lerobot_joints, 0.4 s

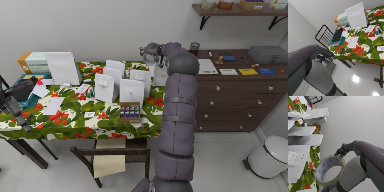R joints 41 34 -15 76 -90 -38 26, 643 -749 295, 48 -42 -77, 87 38 33, 90, tips 15 -9 140, 24 97 141, 6 96 140, -9 37 57, -23 35 52. L joints -7 23 26 90 125 -54 -129, 584 -3 389, 0 0 -100, -100 0 0, 114, tips 15 24 137, 21 -109 141, 4 -109 141, -13 -110 136, -28 -111 118. Torso joints 539. Camera 30 -61 837, 50 -51 -70, -72 -70 0
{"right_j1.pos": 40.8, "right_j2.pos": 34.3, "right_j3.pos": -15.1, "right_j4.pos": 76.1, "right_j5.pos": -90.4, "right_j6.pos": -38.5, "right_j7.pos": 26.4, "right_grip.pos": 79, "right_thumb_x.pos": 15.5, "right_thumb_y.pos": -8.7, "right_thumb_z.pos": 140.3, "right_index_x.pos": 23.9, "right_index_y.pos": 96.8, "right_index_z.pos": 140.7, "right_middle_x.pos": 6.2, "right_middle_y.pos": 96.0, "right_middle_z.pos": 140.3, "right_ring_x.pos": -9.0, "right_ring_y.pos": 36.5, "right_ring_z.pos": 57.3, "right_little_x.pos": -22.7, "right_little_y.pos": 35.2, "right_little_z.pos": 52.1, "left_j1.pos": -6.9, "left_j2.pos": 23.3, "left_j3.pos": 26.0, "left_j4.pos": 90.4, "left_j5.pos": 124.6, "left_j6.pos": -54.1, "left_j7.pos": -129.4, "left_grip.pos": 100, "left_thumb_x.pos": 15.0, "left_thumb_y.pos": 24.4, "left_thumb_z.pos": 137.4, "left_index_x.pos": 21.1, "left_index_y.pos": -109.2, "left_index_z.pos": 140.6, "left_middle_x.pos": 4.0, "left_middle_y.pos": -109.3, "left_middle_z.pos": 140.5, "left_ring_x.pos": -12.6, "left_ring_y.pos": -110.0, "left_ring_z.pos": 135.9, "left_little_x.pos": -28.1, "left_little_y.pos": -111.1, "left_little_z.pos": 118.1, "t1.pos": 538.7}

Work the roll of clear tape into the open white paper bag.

{"right_j1.pos": 43.2, "right_j2.pos": 41.6, "right_j3.pos": -22.6, "right_j4.pos": 61.8, "right_j5.pos": -101.3, "right_j6.pos": -39.0, "right_j7.pos": 24.9, "right_grip.pos": 66, "right_thumb_x.pos": 14.5, "right_thumb_y.pos": 6.3, "right_thumb_z.pos": 141.3, "right_index_x.pos": 22.7, "right_index_y.pos": 88.6, "right_index_z.pos": 141.1, "right_middle_x.pos": 6.1, "right_middle_y.pos": 88.6, "right_middle_z.pos": 139.6, "right_ring_x.pos": -9.0, "right_ring_y.pos": 36.1, "right_ring_z.pos": 57.6, "right_little_x.pos": -22.7, "right_little_y.pos": 34.8, "right_little_z.pos": 52.5, "left_j1.pos": -6.9, "left_j2.pos": 23.3, "left_j3.pos": 26.0, "left_j4.pos": 90.4, "left_j5.pos": 124.6, "left_j6.pos": -54.2, "left_j7.pos": -129.4, "left_grip.pos": 100, "left_thumb_x.pos": 15.0, "left_thumb_y.pos": 24.4, "left_thumb_z.pos": 137.4, "left_index_x.pos": 21.1, "left_index_y.pos": -109.2, "left_index_z.pos": 140.6, "left_middle_x.pos": 4.0, "left_middle_y.pos": -109.3, "left_middle_z.pos": 140.5, "left_ring_x.pos": -12.6, "left_ring_y.pos": -110.0, "left_ring_z.pos": 135.9, "left_little_x.pos": -28.1, "left_little_y.pos": -111.1, "left_little_z.pos": 118.1, "t1.pos": 538.7}
